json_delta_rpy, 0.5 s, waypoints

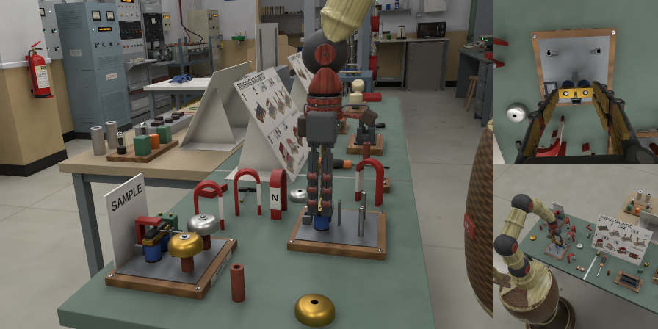R 472 6 73, 1 -1 -100, 9 100 -1, 65. Base. Camera 444 798 400, 21 -93 -31, -98 -20 -5

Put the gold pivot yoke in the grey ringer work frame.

{"arm": {"position": {"x": -0.1, "y": 0.0, "z": -0.5}, "rotation": {"roll": 0.4, "pitch": 0.1, "yaw": 0.0}, "grip": 0.61}, "base": {"forward": 0.1, "left": 0.2, "turn_left": 0.0}}
